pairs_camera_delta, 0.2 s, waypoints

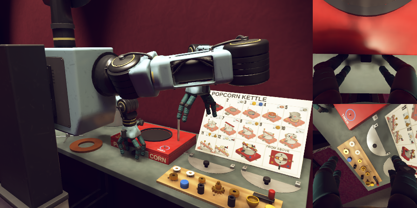R 150 40 842, 1 97 24, 91 -11 40, 112, tips 19 -66 131, 19 66 131, -19 66 131, -19 -66 131. L -107 213 1012, 5 95 30, 82 13 -56, 72, tips 19 45 131, 19 -43 131, -19 -42 131, -19 42 131. Base. Camera 1301, -1 -97 -25

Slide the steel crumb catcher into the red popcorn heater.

R: position x=+0 y=+0 z=+0 thumb thumb_x=+0 thumb_y=+0 thumb_z=+0 index index_x=+0 index_y=+0 index_z=+0 middle middle_x=+0 middle_y=+0 middle_z=+0 | L: position x=+0 y=+0 z=+2 rotation rx=+0.1 ry=+0.0 rz=-0.1 grip=+13 thumb thumb_x=+0 thumb_y=+6 thumb_z=+0 index index_x=+0 index_y=-8 index_z=+0 middle middle_x=+0 middle_y=-9 middle_z=-1 ring ring_x=+0 ring_y=+9 ring_z=+0 | base forward=+0 left=+0 turn_left=+0.0
